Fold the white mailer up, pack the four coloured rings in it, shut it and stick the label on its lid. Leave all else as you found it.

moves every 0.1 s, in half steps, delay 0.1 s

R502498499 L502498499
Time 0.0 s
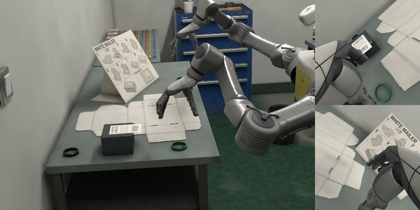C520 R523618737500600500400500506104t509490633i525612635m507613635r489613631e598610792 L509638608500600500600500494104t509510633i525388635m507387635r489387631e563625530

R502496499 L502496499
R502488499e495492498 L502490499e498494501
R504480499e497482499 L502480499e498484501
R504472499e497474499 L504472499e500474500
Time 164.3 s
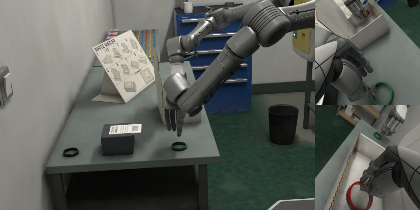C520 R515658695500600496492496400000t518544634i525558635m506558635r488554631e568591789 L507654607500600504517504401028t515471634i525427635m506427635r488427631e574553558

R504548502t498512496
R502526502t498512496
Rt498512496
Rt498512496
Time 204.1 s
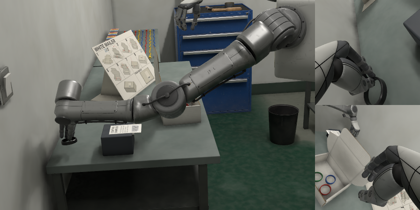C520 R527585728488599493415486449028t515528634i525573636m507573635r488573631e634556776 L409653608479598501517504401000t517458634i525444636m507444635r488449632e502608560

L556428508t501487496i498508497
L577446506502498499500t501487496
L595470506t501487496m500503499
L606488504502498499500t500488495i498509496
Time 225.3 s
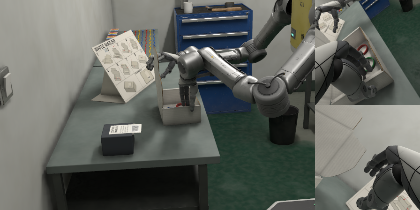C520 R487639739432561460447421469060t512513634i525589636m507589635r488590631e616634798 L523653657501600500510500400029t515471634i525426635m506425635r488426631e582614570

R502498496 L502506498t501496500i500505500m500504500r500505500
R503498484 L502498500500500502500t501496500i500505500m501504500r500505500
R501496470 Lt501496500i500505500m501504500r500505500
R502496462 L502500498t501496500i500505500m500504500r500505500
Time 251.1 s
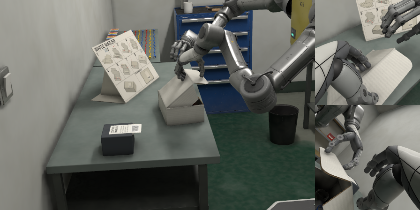C520 R513622719468568434489429431059t512513634i524588635m506589635r489590632e592574819 L527626685517592536596494471059t512487634i525411636m507411635r488411631e575615583

R446504440531488487500
R449516426531488487500
R453528416529488487500
R458536412526490489500 Lm499501500
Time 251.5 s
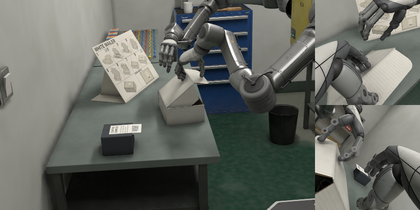C520 R499625705484586452490450414059t512513634i524589635m506589635r489590632e566559798 L527626685517592536596494471059t512487634i525411636m507411635r488411631e575615583

R461544414524490489500
R463550418522490491500e427492373
R465558425522492491500
R467562433520494493500
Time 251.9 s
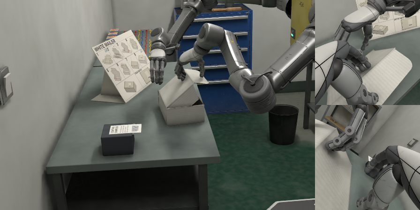C520 R491635690494593465493465407059t512513634i524589635m506589635r489590632e554557779 L527626685517592536596494471059t512487634i525411636m506411635r488411631e575615583

R482558459512496496500
R498552488
R506550502 Lm500501499
R508544504
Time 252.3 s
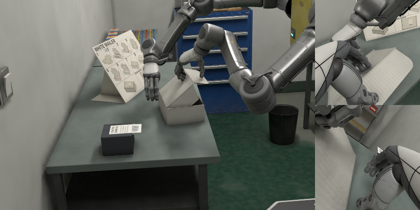C520 R487649681499597474496474403059t512513634i524589635m506589635r489590632e547563761 L527626684517592537596494471059t512487634i525411636m506411635r488411631e575615583

R506526502
hold
R502498498
Lm500501501
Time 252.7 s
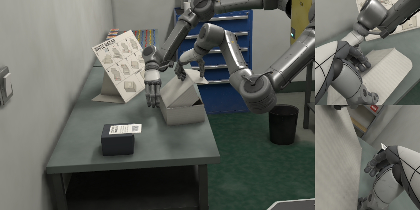C520 R487655681499597474495474404059t512513634i524589635m506589635r489590632e548569761 L527626685517592537596494471059t512487634i525411636m506412634r488411631e575615583

R504498500 L504500500500500502500
R510498500 L508510502497498514500
R516498501500498500500 L514520505497498528500
R518498503 L514518505497498534500
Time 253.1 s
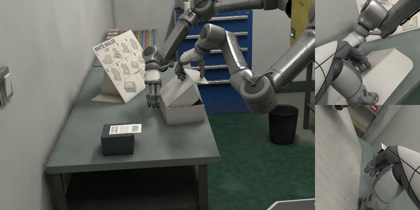C520 R488655681499597474496474404059t512513634i524589635m506589635r489590632e548568762 L527628685510593536596501472059t512487634i525411636m506412635r488411631e578619583

R516496503 L508514502495498534500m501500500e522526495
R510498502 L502514500495500534500
L498516498495500534500m500499500
L490518498497500528500t500499500
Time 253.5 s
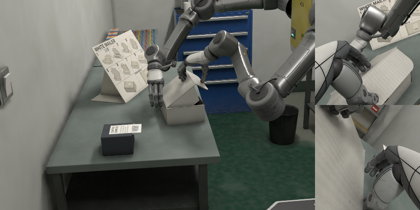C520 R490655682499597474496474404059t512513634i524589635m506589635r489590632e548568763 L528631685488594533594521472060t512488634i525411636m507412635r488411631e581623583

L482520497497500520500
L474520495500500504500t500498500
L470518495502500490500
R502498500500500500500 L480512495
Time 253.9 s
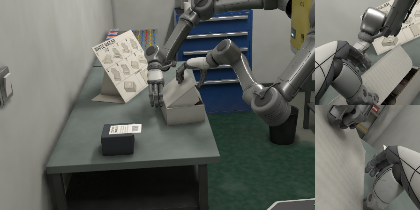C520 R490655682499597474497474403060t512513634i524589635m506589635r489590632e548568763 L524635685476592531590533472060t512488634i525411636m507412635r488411631e585626582

L492504498
R504498498 L498500498500500500500
Lt501497500
hold
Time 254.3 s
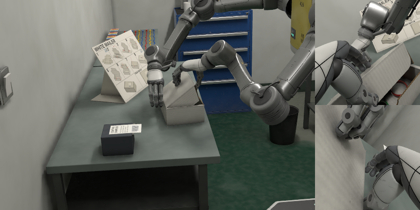C520 R490655682499597474497474403060t512513634i524589635m506589635r489590632e548568763 L521636684480593531591529472061t512488634i525411636m507412635r488411631e584625582

Rt500501500 L500502498t501496500
L506510500500502502500
L512518500
L514524501500502498500
L514526503500502494500t501496500
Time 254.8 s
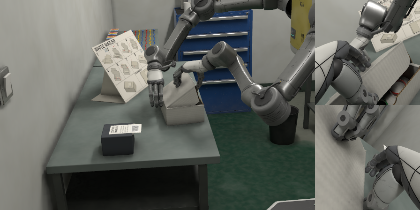C520 R490655681499597474497474403060t512513634i524589635m506589635r489590632e548568763 L523639684480593532591529471062t512488634i525410635m507410635r488411631e586627582

L514522503498500492500
L514518503496498490500t501493500i500503500r500503500e494496502
L508514504497500482500t501491500i500504500m500503500r500504500e480484503
R502496500 L502508502499500472500t500493500e472476505
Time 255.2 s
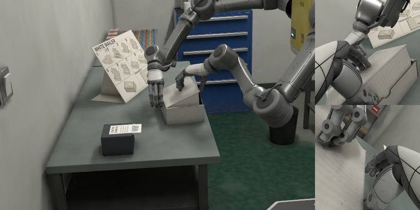C520 R490655681499597474497474403060t512513634i524589635m506589635r489590632e548568763 L525643685486594531593523471059t513485634i525412636m506408635r488412631e585627582

R496486502t500502500 L500504502499500468500t500493500i500503500m500506500r501501500
R488474508500502500500 L500504502497500468500t500492499i500504500m500506500
R485462521500504500500t500501500 L498508502497500468500t500493499
R486458537t500499500 L498512502497502470500t500495499i500501500r500501500
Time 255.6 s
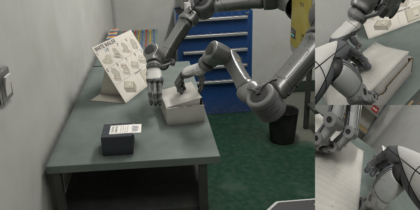C520 R489652682499597474496474403058t513514634i524589635m506589635r489590632e548566763 L525643685504595530596505472054t513483634i525416636m506410635r489412631e581623583

R490456550 L500512502497502478500t499502500i500497500m500500499r500499500
R492454554 L500510500499500486500t499507501i500496500m500499500r500501500
R492454554 L504508500498500492500t499508500i500495500m500497500r500499500
R492458550 L504504500r499499501
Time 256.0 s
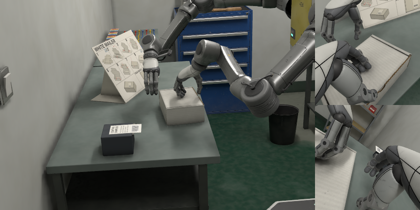C520 R486642693499597474495474404059t512513634i524589635m506589635r489590632e550558771 L525646685520594528595488471053t513483634i525414636m506413635r489412631e577619585

R495474530 Lr499499501
Lt500501500
hold
R502500498
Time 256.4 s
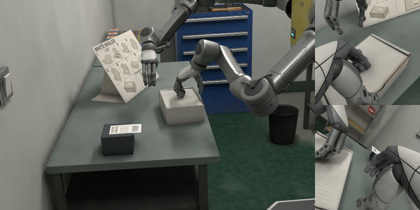C520 R484637699499597474495474404059t512513634i524589635m506589635r489590632e551556772 L525646685520594527595488471059t513487634i525412636m506411635r489411631e576619585

hold
L504498500r499498501
L504488500
L502464500
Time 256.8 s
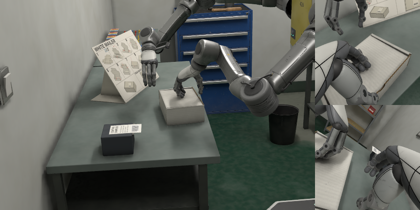C520 R484638699499597474495474404059t512513634i524589635m506589635r489590632e551556772 L526645685521594527595488471059t512487634i525412636m506411635r488410632e576619586

L502446498r500501500
L502460498r501501499
hold
L502496500
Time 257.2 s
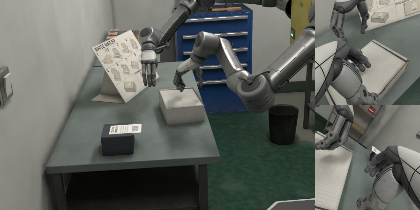C520 R484638699499597474495474404059t512513634i524589635m506589635r489590632e551556772 L525637685521594528595488471059t512487634i525412636m506411635r489411631e573615586

hold
Rt500502500i500498500m500498500r500498500 L500498492500498502500t500498500i500502500m500501500r500502500
Rt501505500i500495500m500495500r500495500 L488500461497494514500t501495500i500505500m500505500r500505500
Rt501508500i500492500m500492500r500492500 L475500429495490528500t501492500i500508500m500508500r500509500e530502445
